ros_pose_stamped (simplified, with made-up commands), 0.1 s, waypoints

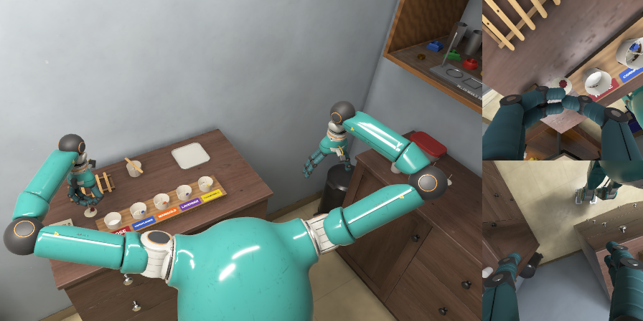R 283 -336 210, 0 0 -100, 0 100 0, 126, tips 0 -75 146, 12 74 147, -12 74 147. L 353 457 100, -12 1 -99, -42 -91 4, 0, tips 0 7 129, 12 -4 130, -12 -5 131. Base. Camera -545 149 1099, 71 -16 -69, -19 -98 4
right_pose: {position: {x: 0.2827, y: -0.3363, z: 0.2095}, orientation: {x: 0.001, y: -1.000, z: 0.001, w: 0.000}}
right_gripper: {position: 0.1261}
right_thumb: {thumb_x: 0.0000, thumb_y: -0.0749, thumb_z: 0.1456}
right_index: {index_x: 0.0115, index_y: 0.0736, index_z: 0.1467}
right_middle: {middle_x: -0.0115, middle_y: 0.0736, middle_z: 0.1467}
left_pose: {position: {x: 0.3535, y: 0.4566, z: 0.1001}, orientation: {x: 0.974, y: -0.216, z: -0.060, w: 0.009}}
left_gripper: {position: 0.0000}
left_thumb: {thumb_x: 0.0000, thumb_y: 0.0073, thumb_z: 0.1292}
left_index: {index_x: 0.0115, index_y: -0.0043, index_z: 0.1301}
left_middle: {middle_x: -0.0115, middle_y: -0.0053, middle_z: 0.1305}
base: {forward: 0.0000, left: 0.0000, turn_left: 0.000}

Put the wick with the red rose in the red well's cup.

right_pose: {position: {x: 0.2830, y: -0.3362, z: 0.2095}, orientation: {x: 0.001, y: -1.000, z: 0.000, w: 0.000}}
left_pose: {position: {x: 0.3270, y: 0.3956, z: 0.1020}, orientation: {x: 0.913, y: -0.403, z: -0.062, w: 0.001}}
left_thumb: {thumb_x: 0.0000, thumb_y: 0.0069, thumb_z: 0.1280}
left_index: {index_x: 0.0115, index_y: -0.0038, index_z: 0.1298}
left_middle: {middle_x: -0.0115, middle_y: -0.0040, middle_z: 0.1301}
base: {forward: -0.0001, left: 0.0008, turn_left: 0.000}
